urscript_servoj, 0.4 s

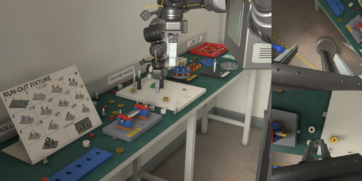R joints 81 43 -113 114 -65 -18 -13, 415 -296 87, 0 0 -100, -15 -99 0, 21. L joints 145 47 -124 128 -76 33 164, 400 330 442, 0 0 -100, 0 -100 0, 110. Torso joints 886. Base. Camera 486 1482 781, 2 -93 -37, -100 -2 0
servoj([1.4101, 0.7590, -1.9778, 1.9923, -1.1371, -0.3138, -0.2306]) # right
rq_move(207) # right
servoj([2.5262, 0.8206, -2.1639, 2.2394, -1.3197, 0.5746, 2.8709]) # left
rq_move(0) # left
set_torso([0.886])
set_base([0.000, 0.000, 0.0000])

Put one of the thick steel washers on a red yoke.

servoj([1.4602, 0.5081, -1.9307, 1.8024, -1.1905, -0.1860, -0.0168]) # right
rq_move(255) # right
servoj([2.5264, 0.8209, -2.1637, 2.2391, -1.3196, 0.5755, 2.8705]) # left
set_base([0.000, 0.000, -0.0003])
